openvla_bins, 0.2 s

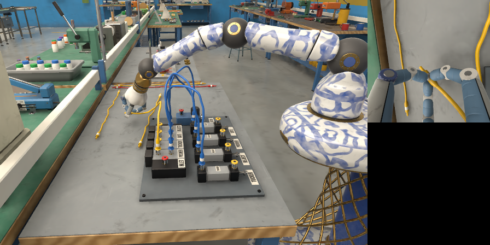R -232 -40 1126, -42 62 66, 69 69 -22, 8, tips 0 -11 130, 11 5 132, -12 5 132. Base. Camera 1309, -1 -89 -45

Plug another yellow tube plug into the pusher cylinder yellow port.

128 128 128 128 128 128 0 128 128 128 127 129 128 128 128 128 128 128 128
